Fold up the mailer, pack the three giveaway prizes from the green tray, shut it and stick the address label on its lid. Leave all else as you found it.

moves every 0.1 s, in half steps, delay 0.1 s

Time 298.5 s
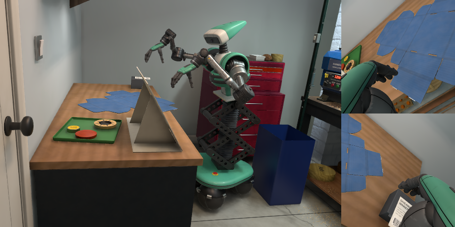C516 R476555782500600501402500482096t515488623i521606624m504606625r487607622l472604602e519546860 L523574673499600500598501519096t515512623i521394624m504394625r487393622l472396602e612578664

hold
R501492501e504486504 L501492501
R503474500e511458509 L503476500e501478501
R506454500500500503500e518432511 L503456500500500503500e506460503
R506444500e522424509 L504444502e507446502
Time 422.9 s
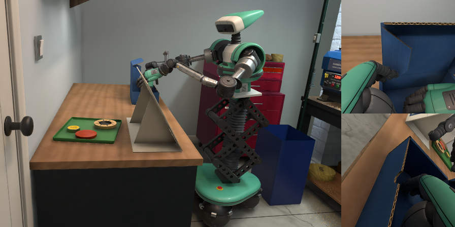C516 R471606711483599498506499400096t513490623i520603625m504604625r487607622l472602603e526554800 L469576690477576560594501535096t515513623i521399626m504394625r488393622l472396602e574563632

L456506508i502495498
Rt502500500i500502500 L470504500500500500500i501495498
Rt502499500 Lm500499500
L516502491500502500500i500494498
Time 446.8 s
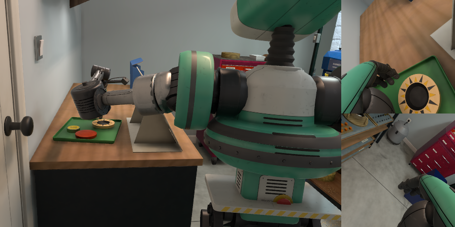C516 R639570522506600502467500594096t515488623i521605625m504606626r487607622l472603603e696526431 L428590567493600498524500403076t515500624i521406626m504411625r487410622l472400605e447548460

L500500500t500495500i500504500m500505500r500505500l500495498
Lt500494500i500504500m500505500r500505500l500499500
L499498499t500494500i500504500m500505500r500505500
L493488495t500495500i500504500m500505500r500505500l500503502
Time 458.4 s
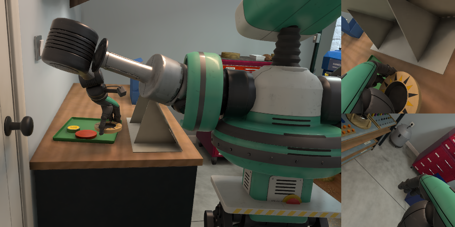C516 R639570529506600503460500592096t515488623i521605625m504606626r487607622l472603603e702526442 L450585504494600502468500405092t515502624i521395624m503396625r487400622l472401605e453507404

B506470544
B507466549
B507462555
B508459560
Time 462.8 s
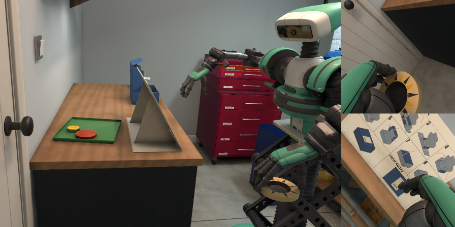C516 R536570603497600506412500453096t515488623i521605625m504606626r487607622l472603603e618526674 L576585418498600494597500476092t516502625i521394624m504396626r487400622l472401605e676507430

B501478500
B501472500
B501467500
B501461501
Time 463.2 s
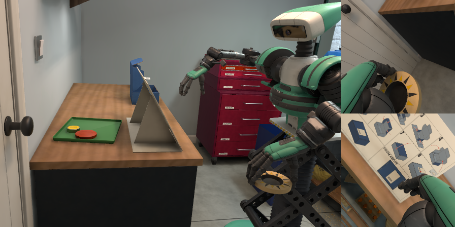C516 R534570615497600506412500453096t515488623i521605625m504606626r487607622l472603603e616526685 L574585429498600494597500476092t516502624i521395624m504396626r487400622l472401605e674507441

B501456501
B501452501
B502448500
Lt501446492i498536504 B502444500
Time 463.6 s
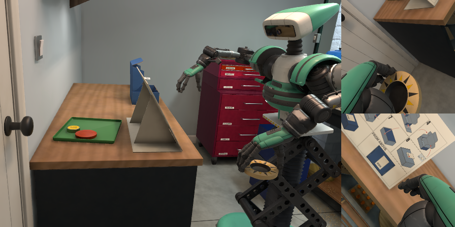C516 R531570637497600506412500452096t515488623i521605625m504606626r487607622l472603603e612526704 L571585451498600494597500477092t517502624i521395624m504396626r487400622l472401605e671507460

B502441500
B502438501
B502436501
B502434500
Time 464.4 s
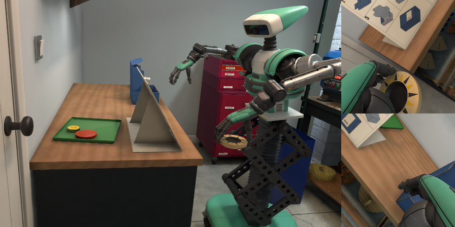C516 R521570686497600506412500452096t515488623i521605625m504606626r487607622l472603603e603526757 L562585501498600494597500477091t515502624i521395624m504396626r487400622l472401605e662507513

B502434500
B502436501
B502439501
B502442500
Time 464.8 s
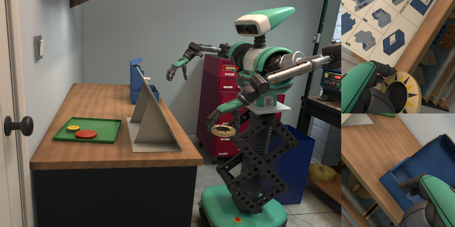C516 R517570713497600506412500452096t515488623i521605625m504606626r487607622l472603603e598526783 L558585527498600493597500477092t515502625i522395624m504396626r487400622l472401605e658507539

B501445500
B501448500
B501452501
B502457500
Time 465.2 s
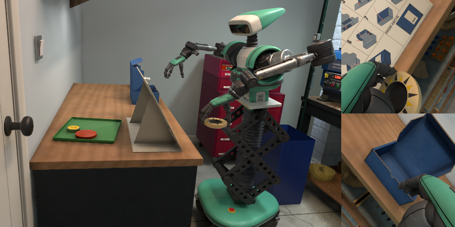C516 R513570734497600506412500452096t515488623i521605625m504606626r487607622l472603603e594526805 L554585549498600493597500477091t515502624i521395624m504396626r487400622l472401605e654507561

B501463500
B501468500
B501474501
B501479500
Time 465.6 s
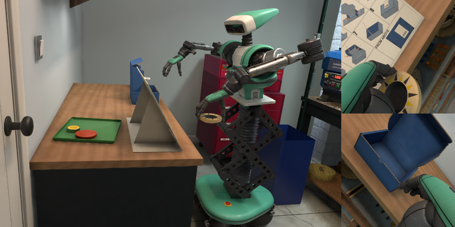C516 R510570748497600506412500452096t515488623i521605625m504606626r487607622l472603603e591526818 L552585562498600493597500477092t515502625i522395624m504396626r487400622l472401605e652507574

B500485500
B500491500
hold
hold
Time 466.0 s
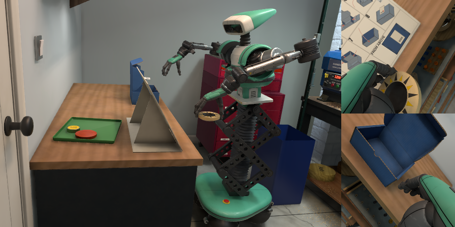C516 R510570752497600506412500452096t515488623i521605625m504606626r487607622l472603603e591526823 L551585567498600493597500477091t515502624i521396624m504396626r487400622l472401605e651507579

hold
hold
hold
L463496528
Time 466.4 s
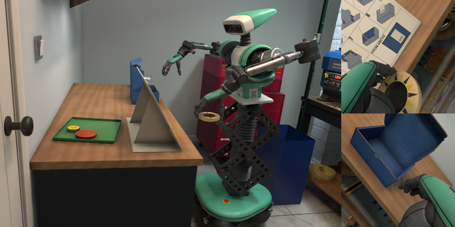C516 R510570752497600506412500452096t515488623i521605625m504606626r487607622l472603603e591526822 L551585566498600494597500477092t515502625i522395624m504396626r487400622l472401605e651507578

L430496554
L412496570500502500500
L413494571t504446492i497535504m501512500
L417494576499504501500
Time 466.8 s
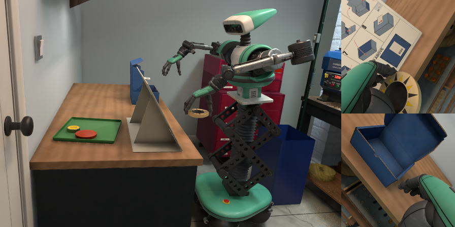C516 R510570752497600506412500452096t515488623i521605625m504606626r487607622l472603603e591526822 L533584581499600494597500476092t515502625i521395624m504396626r487400622l472401605e639511573

L423494579499506501500
L426492582499508501500i497537504m501513500
L428492585499508501500
L431494588499508501500
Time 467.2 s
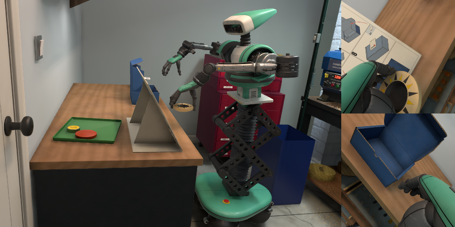C516 R510570752497600506412500452096t515488623i521605625m504606626r487607622l472603603e591526822 L518583598498600493596499470091t517502624i520395624m504396625r487400622l472401605e624530568

L435494592501510501500
L441494595501512501500t501446492
L445494600499514501500e405568533
L449494601499514501500
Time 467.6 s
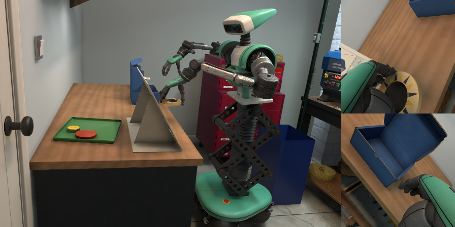C516 R510570752497600506412500452096t515488623i521605625m504606626r487607622l472603603e591526822 L507583615498600494593500464092t516502625i520395624m504396625r487400622l472401605e604550572

L452494601499516501500
L457498601501516501500t500446492i498537504r503508501
L460496604501516501500
L464496606501518501500
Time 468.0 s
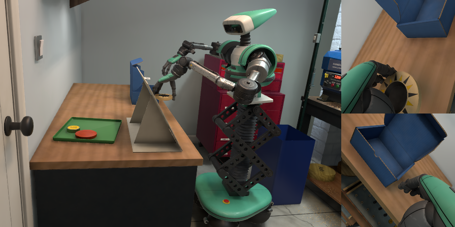C516 R510570752497600506412500452096t515488623i521605625m504606626r487607622l472603603e591526822 L497582637497600494589500454092t515502624i521395624m504396625r487400622l472401605e586558582

L467496606499518501500
L470498606499518501500
L474498608501520501500
L485498608501524501500
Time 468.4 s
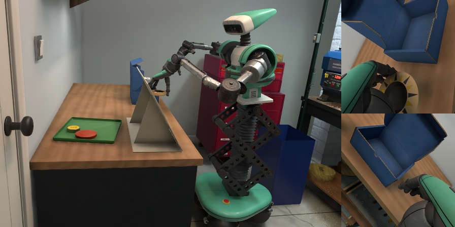C516 R510570752497600506412500452096t515488623i521605625m504606626r487607622l472603603e591526822 L490582659496600494581499442092t515502625i521395624m504396625r487400622l472401605e572561595

L495498610501526501500
L495498610501520501500
L488500608500512500500
L474498605500502500500e453486576
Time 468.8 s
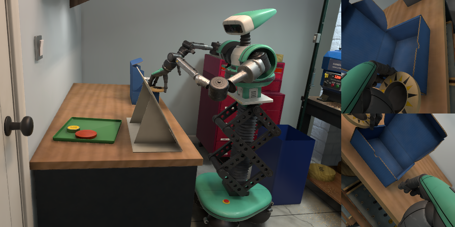C516 R510570752497600506412500452096t515488623i521605625m504606626r487607622l472603603e591526822 L488582685496600494572499431092t514502624i521395624m504396625r488400622l472401605e562561609

L462498603501496501500
L441498589501492501500
L429498571501490501500
L449498539
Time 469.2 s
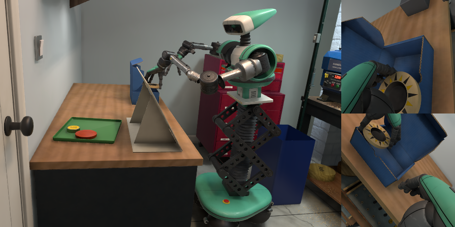C516 R510570752497600506412500452096t515488623i521605625m504606626r487607622l472603603e591526822 L476582702496600494576499434092t514502624i521395624m504396625r488400622l472401605e553556628

L480498513
hold
Lt504446492r502508501
hold
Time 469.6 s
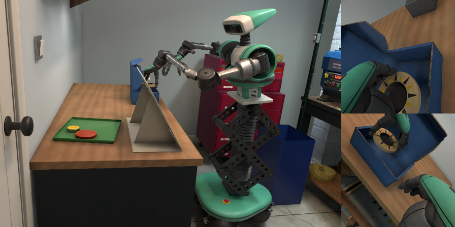C516 R510570752497600506412500452096t515488623i521605625m504606626r487607622l472603603e591526822 L475582703495600495576500435092t514502624i521395624m504396625r488400622l472401605e552555631

hold
L497500500
hold
hold
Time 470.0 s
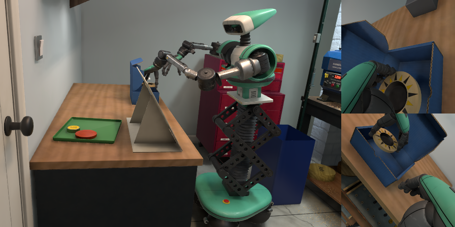C516 R510570752497600506412500452096t515488623i521605625m504606626r487607622l472603603e591526822 L475582703495600495576500435091t515502624i521395624m504396625r488400622l472401605e552555631

hold
L479512492
L461530484
L467554487
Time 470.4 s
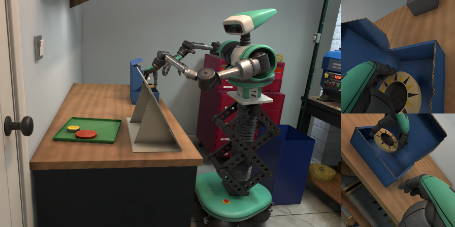C516 R510570752497600506412500452096t515488623i521605625m504606626r487607622l472603603e591526822 L471585701495600495576500435092t515502624i521395624m504396625r488400622l472401605e552555632

L485572495
L497580500
L500572500
L500556500
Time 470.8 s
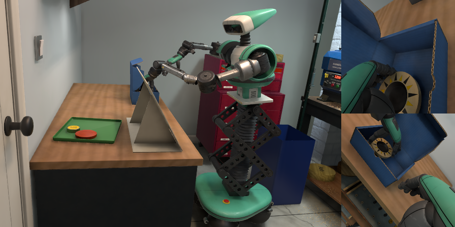C516 R510570752497600506412500452096t515488623i521605625m504606626r487607622l472603603e591526822 L469600700495600494576500435091t515502624i521395624m504396625r488400622l472401605e554560634

L500538500t502458497i498528504m501509500r501506501
L500518500t500486501i499509502m500503500r500502500l500499500
Lt500501500i500499500m500499500r500499500
Li500498499m500499500r500498500
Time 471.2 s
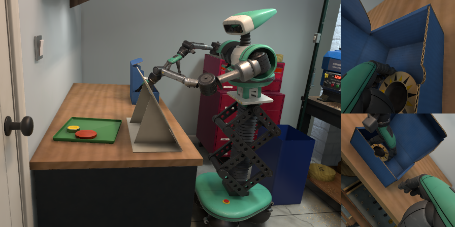C516 R510570752497600506412500452096t515488623i521605625m504606626r487607622l472603603e591526822 L468605700495600495576501435095t515504624i521394624m504395625r487399622l472400605e554562635

Lt500501500i500499499m500498500r501498500l500498499
Li500499499m500498500r500498500l500498499
Lt500504500i500495496m500494498r500494499l500495497
L503504497t500512496i500492493m500492496r500491496l501495497
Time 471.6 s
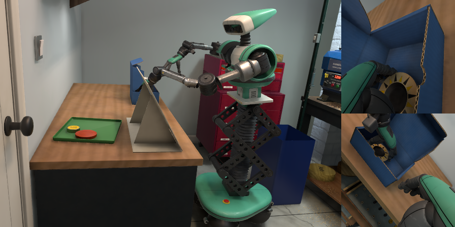C516 R510570752497600506412500452096t515488623i521605625m504606626r487607622l472603603e591526822 L468605700495600495576501435096t515508624i521391623m504392624r487396622l472398603e554562635

Lt501513495i500489491m500495498r500493497
Li500494496m500499499r500496498l500496497
Lt500502499i500500501l499496497
Lt500498501i500504504
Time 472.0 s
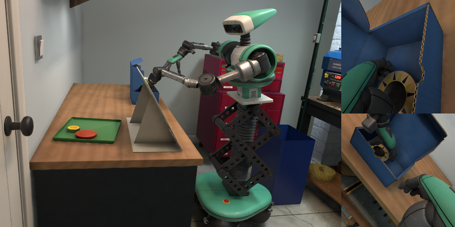C516 R510570752497600506412500452096t515488623i521605625m504606626r487607622l472603603e591526822 L469605700495600495576500435096t515520619i521382616m504388622r487389619l473394601e555562634

Li500505504m500501501
Lt500498500i500505503
Li500504502l499496497
hold
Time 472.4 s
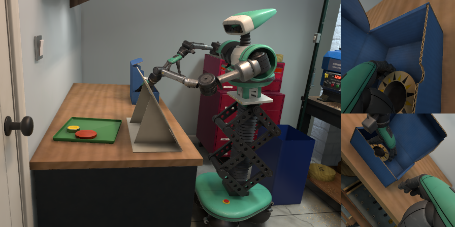C516 R510570752497600506412500452096t515488623i521605625m504606626r487607622l472603603e591526822 L469605700495600495576500435096t515517620i521389621m504389623r487389619l472393601e555562635

hold
L500466500l499496497
L501430501e488470490
L503400500
L511398498
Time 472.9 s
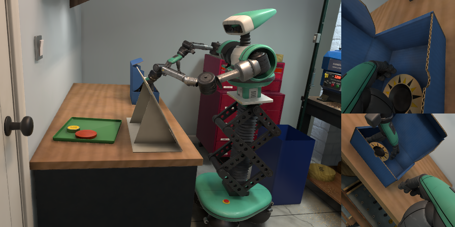C516 R510570752497600506412500452096t515488623i521605625m504606626r487607622l472603603e591527822 L469593700495600495576500435096t515517620i521389621m504389623r487389619l472393600e553557633

L544420492500502500500
L573454479499506499500
L577482445499508499500
L565494416501508499500
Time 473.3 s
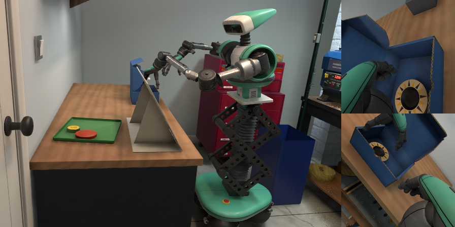C516 R510570752497600506412500452096t515488623i521605625m504606626r487607622l472603603e591526822 L480582696494600494574500432096t515517620i521389621m504389623r487389619l472392600e555558622

L551502396501508499500
L543502390500504497500e551508407
L540502390499492499500
L539502391499480499500t500498501i500501501m500503501r500503501l500503502
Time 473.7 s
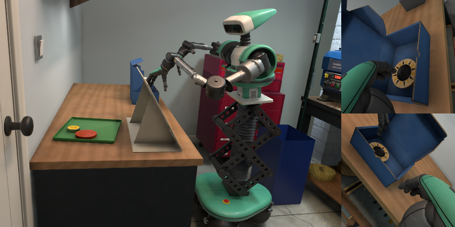C516 R510570752497600506412500452096t515488623i521605625m504606626r487607622l472603603e591526822 L490581674494600495573501432096t515517620i521389621m504389623r487389619l472392600e566561603

L546504393500474497500t500496502i500503502m500505502r500505503
L550502395500474497500t500496502i500504502
L560504399499476499500t500495502i500502501m500501500
L566506404499478499500t500481504i500510503m500504501
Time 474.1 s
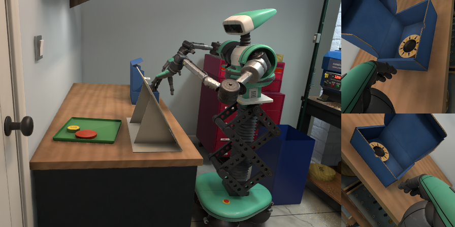C516 R510570752497600506412500452096t515488623i521605625m504606626r487607622l472603603e591526822 L499582655495600494583501444096t515514622i521392623m504393625r487393622l472396603e581561587

L569506407499478499500t500498501i500502501m500499500
L569504407500478497500t500488502i500507502m500504501
L565506405500480497500t500506499i500500501r500504500l500502501e607440440
L562506402499480499500t500507498i500497499m500499500r500500499l499499499
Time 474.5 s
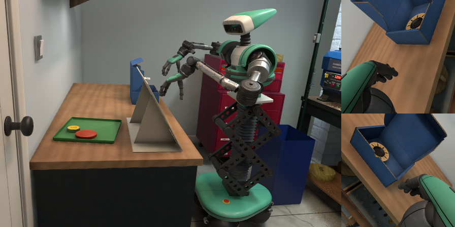C516 R510570752497600506412500452096t515488623i521605625m504606626r487607622l472603603e591526822 L513583636497600494591500458091t515503625i521398625m504396625r487394622l472397603e602553574

L559504402499480499500
L559504402501480499500r500497500
L558504401501480499500t500502500i500499500
L557504399499480499500
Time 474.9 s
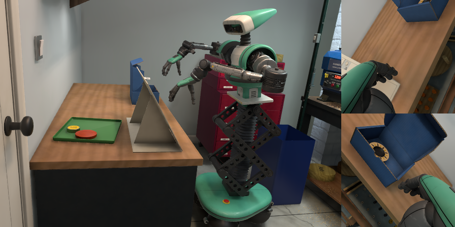C516 R510570752497600506412500452096t515488623i521605625m504606626r487607622l472603603e591526822 L527584612498600494596501472096t515512623i521394624m504394625r487393622l472399604e625528568

L554504399499480499500e577376527
L553504398500480500500e568404536
L551504396500480500500
L551504396500482500500
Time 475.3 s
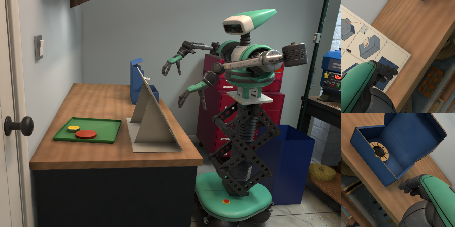C516 R510570752497600506412500452096t515488623i521605625m504606626r487607622l472603603e591527822 L537584594498600493599501485096t515512623i521394624m504394625r487393622l472399604e640506574

L550506397500482497500
L544504403500484497500
L530502438499490499500
L511500476
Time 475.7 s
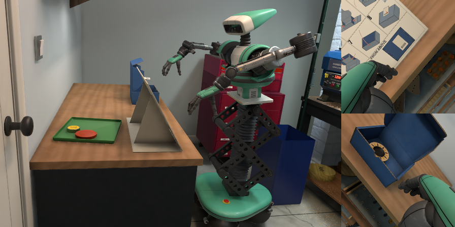C516 R510570752497600506412500452096t515488623i521605625m504606626r487607622l472603603e591527822 L547585573500600493600500497096t515512623i521394624m504394625r487393622l472399604e646501579

hold
L499500501500500500500
hold
hold
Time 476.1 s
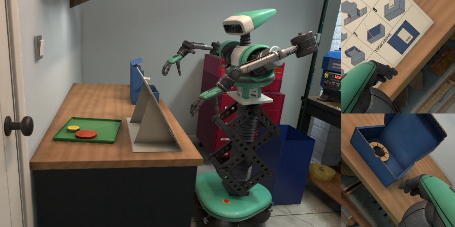C516 R510570752497600506412500452096t515488623i521605625m504606626r487607622l472603603e591527822 L547585572499600493600500498096t515512623i521394624m504394625r487393622l472399604e647501579

hold
B500503500
B500508500
B501515501
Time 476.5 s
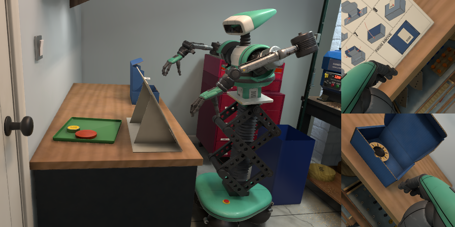C516 R510571751497600506412500452096t515488623i521605625m504606626r487607622l472603603e591527821 L547585572499600492600500498096t515512623i521394624m504394625r487393622l472399604e647501578

B501521501
B502527501
B502532501
B502537501
